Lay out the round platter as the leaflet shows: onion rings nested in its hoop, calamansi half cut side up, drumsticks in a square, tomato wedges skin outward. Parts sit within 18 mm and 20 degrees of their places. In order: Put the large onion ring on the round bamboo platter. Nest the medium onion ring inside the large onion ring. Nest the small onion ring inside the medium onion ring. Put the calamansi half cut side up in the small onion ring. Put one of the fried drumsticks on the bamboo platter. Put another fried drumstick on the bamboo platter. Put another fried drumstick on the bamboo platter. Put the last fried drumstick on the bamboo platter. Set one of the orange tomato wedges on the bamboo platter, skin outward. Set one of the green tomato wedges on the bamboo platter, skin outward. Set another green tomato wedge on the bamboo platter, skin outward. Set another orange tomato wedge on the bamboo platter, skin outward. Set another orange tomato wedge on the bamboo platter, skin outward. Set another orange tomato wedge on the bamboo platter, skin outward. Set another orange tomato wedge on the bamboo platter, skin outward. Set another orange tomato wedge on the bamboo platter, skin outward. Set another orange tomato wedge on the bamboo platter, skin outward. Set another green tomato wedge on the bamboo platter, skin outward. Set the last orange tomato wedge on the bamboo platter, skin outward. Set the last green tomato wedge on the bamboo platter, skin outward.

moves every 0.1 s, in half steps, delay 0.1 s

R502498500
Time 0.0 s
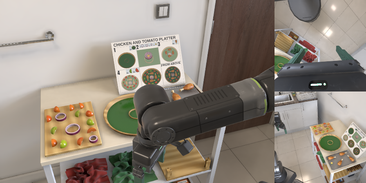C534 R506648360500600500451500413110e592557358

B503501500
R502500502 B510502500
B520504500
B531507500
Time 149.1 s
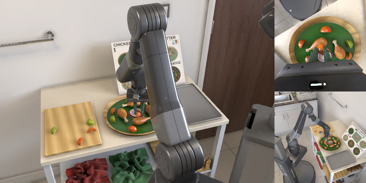C534 R502705499499600499400499508020e505571444

R602512538502510498500
R582518529500508498500
R561522522500506500500
R543522515502504500500
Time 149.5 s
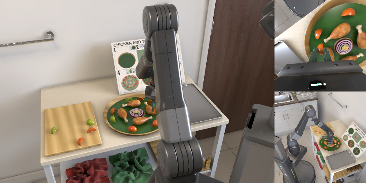C534 R522708507500600500401500515020e516574451

R527516508
R514508503500502498500
R506502502
R502500500
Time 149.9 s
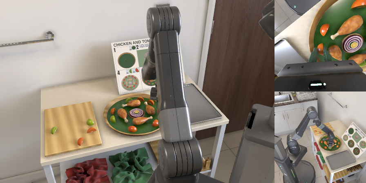C534 R527711509500600500401500517020e519577456

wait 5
R498498498
hold
hold
hold
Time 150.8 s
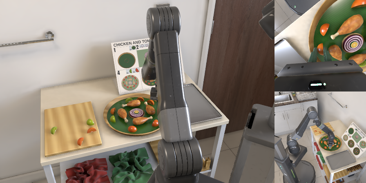C534 R527711509500600500401500517020e519577456

R500512498
R500524496
R500530496
R500526498500500502510
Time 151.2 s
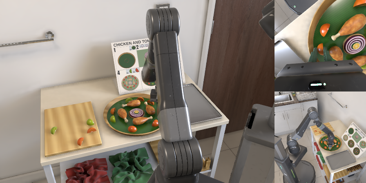C534 R527715509500600500401500517020e519578458

R500518498502500502509
R502508498
hold
R500500498
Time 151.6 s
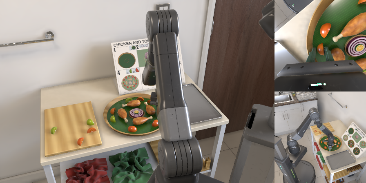C534 R527718509499600501402499517030e518581460

hold
hold
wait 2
R500476498
R500454496
